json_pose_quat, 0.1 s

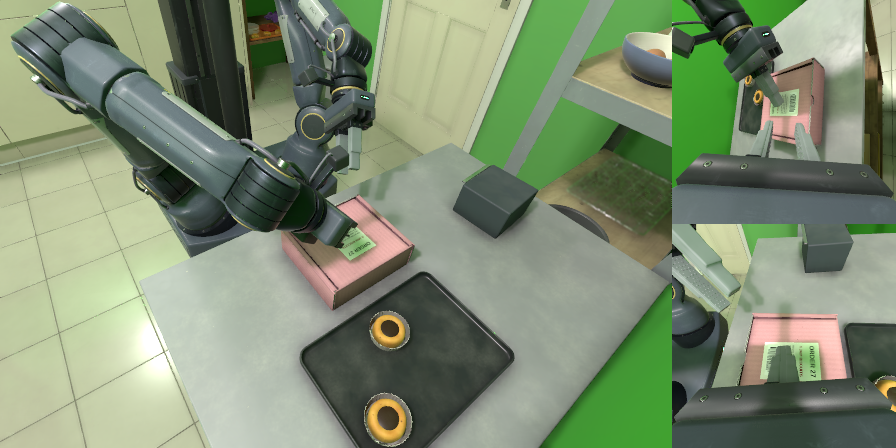R 444 -21 83, -8 71 -70, 99 11 0, 0. L 367 41 133, 64 -45 -62, -70 1 -72, 31. Base. Camera 750 -317 524, -51 46 -72, 61 79 7
{"right": {"position": [0.444, -0.021, 0.083], "rotation": [0.288, -0.615, -0.688, -0.257], "gripper": 0.000}, "left": {"position": [0.367, 0.041, 0.133], "rotation": [0.118, -0.568, 0.700, -0.417], "gripper": 0.031}, "base": [0.000, 0.000, 0.000]}

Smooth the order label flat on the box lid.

{"right": {"position": [0.424, -0.021, 0.076], "rotation": [0.288, -0.615, -0.688, -0.256]}, "left": {"position": [0.373, 0.085, 0.152], "rotation": [0.118, -0.569, 0.699, -0.416], "gripper": 0.050}}
